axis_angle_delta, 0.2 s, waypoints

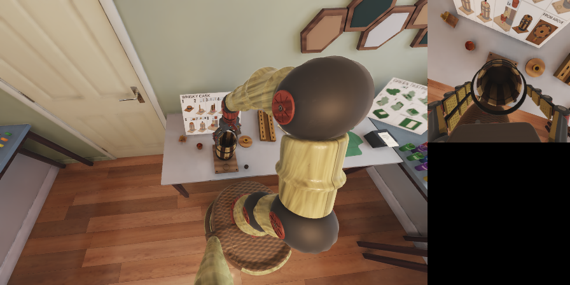R 443 -16 229, 0 0 -100, 23 -97 1, 123. Base. Camera 40 174 942, 48 -13 -87, -26 -97 0

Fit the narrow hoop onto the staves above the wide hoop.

position: 0.1 0.0 -1.2; rotation: 0.11 0.72 -0.69 0.7; gripper: 11.3
base: 0.0 0.0 0.0
